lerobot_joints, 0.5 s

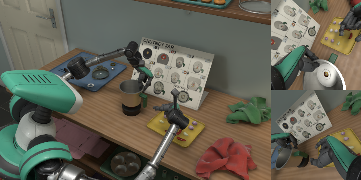R joints 107 48 -53 81 115 -69 50, 663 -116 125, -31 86 -41, 94 21 -28, 25, tips 15 19 124, 15 75 125, 7 43 74, -10 40 66, -21 39 60. L joints 135 18 -74 64 86 -99 43, 655 44 124, -30 -5 -95, -95 10 29, 0, tips 15 -40 124, 23 -51 126, 6 -52 124, -10 -43 56, -22 -42 51. Torso joints 36. Base. Camera 160 -889 878, 36 73 -58, 90 -44 0
{"right_j1.pos": 107.2, "right_j2.pos": 48.0, "right_j3.pos": -53.3, "right_j4.pos": 80.7, "right_j5.pos": 115.3, "right_j6.pos": -69.4, "right_j7.pos": 50.0, "right_grip.pos": 27, "right_thumb_x.pos": 15.3, "right_thumb_y.pos": 18.6, "right_thumb_z.pos": 124.2, "right_index_x.pos": 15.3, "right_index_y.pos": 75.0, "right_index_z.pos": 125.2, "right_middle_x.pos": 6.6, "right_middle_y.pos": 43.2, "right_middle_z.pos": 73.8, "right_ring_x.pos": -9.9, "right_ring_y.pos": 40.4, "right_ring_z.pos": 65.8, "right_little_x.pos": -21.3, "right_little_y.pos": 39.1, "right_little_z.pos": 60.0, "left_j1.pos": 134.9, "left_j2.pos": 17.9, "left_j3.pos": -73.6, "left_j4.pos": 64.0, "left_j5.pos": 85.7, "left_j6.pos": -99.5, "left_j7.pos": 42.9, "left_grip.pos": 0, "left_thumb_x.pos": 14.8, "left_thumb_y.pos": -40.4, "left_thumb_z.pos": 124.5, "left_index_x.pos": 23.4, "left_index_y.pos": -50.6, "left_index_z.pos": 125.8, "left_middle_x.pos": 5.8, "left_middle_y.pos": -51.9, "left_middle_z.pos": 124.0, "left_ring_x.pos": -9.8, "left_ring_y.pos": -42.9, "left_ring_z.pos": 56.0, "left_little_x.pos": -21.9, "left_little_y.pos": -42.0, "left_little_z.pos": 50.9, "t1.pos": 36.2, "forward.pos": 0.0, "left.pos": 0.0, "turn_left.pos": 0.0}

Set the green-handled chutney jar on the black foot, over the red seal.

{"right_j1.pos": 107.2, "right_j2.pos": 48.0, "right_j3.pos": -53.3, "right_j4.pos": 80.7, "right_j5.pos": 115.3, "right_j6.pos": -69.4, "right_j7.pos": 50.0, "right_grip.pos": 27, "right_thumb_x.pos": 15.4, "right_thumb_y.pos": 18.6, "right_thumb_z.pos": 124.2, "right_index_x.pos": 15.3, "right_index_y.pos": 75.0, "right_index_z.pos": 125.2, "right_middle_x.pos": 6.6, "right_middle_y.pos": 43.1, "right_middle_z.pos": 73.8, "right_ring_x.pos": -10.0, "right_ring_y.pos": 40.6, "right_ring_z.pos": 65.8, "right_little_x.pos": -21.7, "right_little_y.pos": 39.7, "right_little_z.pos": 59.3, "left_j1.pos": 134.0, "left_j2.pos": 18.5, "left_j3.pos": -73.6, "left_j4.pos": 65.4, "left_j5.pos": 85.5, "left_j6.pos": -99.0, "left_j7.pos": 43.6, "left_grip.pos": 0, "left_thumb_x.pos": 22.4, "left_thumb_y.pos": -74.4, "left_thumb_z.pos": 106.4, "left_index_x.pos": 17.9, "left_index_y.pos": -30.5, "left_index_z.pos": 116.2, "left_middle_x.pos": 4.8, "left_middle_y.pos": -39.4, "left_middle_z.pos": 117.1, "left_ring_x.pos": -9.9, "left_ring_y.pos": -42.8, "left_ring_z.pos": 55.9, "left_little_x.pos": -21.6, "left_little_y.pos": -42.0, "left_little_z.pos": 50.8, "t1.pos": 36.4, "forward.pos": 0.0, "left.pos": 0.0, "turn_left.pos": 0.0}
